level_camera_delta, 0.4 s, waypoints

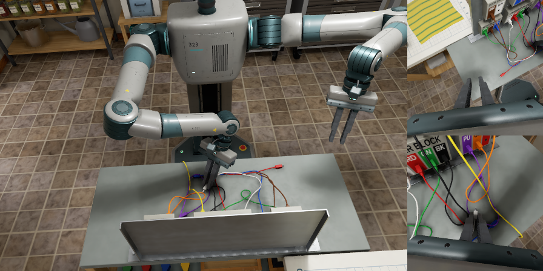R -36 981 586, -29 89 -35, -78 0 63, 11. L 390 776 619, -10 95 -29, -95 0 30, 22. Base. Camera 1002, -4 77 64, 100 5 0

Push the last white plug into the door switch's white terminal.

R506431497500498500489 L500500500 B500500500
